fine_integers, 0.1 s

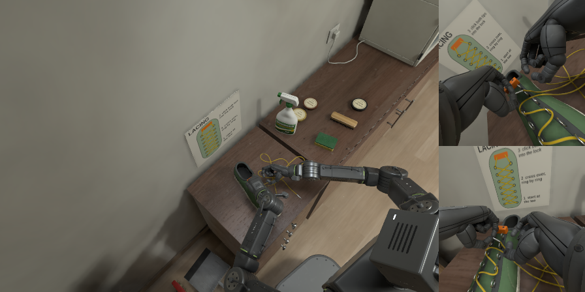R 553 -36 116, 11 80 -59, 99 -6 11, 5, tips 15 27 91, 15 52 92, 5 37 62, -8 34 55, -18 33 50. L 562 11 110, 30 -4 -95, -93 20 -30, 0, tips 14 -32 91, 16 -44 92, 6 -38 54, -8 -36 49, -18 -34 44. Base. Camera 193 322 1295, 46 -22 -86, -59 -80 -10
55315,-3645,11590,-16952,-16929,-9744,501,1461,2695,9059,1521,5233,9205,540,3679,6185,-818,3399,5537,-1812,3262,4992,56231,1104,11048,-18315,22606,-3271,0,1449,-3242,9061,1576,-4382,9224,581,-3756,5400,-835,-3574,4856,-1837,-3418,4375,0,0,0

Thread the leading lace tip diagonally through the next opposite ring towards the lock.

55296,-3649,11962,-16951,-16928,-9740,495,1418,2651,9057,1543,5234,9209,540,3687,6156,-823,3325,5483,-1792,3262,4996,56138,1115,10964,-18334,22610,-3272,0,1491,-3613,8887,1670,-3910,8934,577,-3757,5390,-840,-3584,4847,-1817,-3421,4364,1,6,2
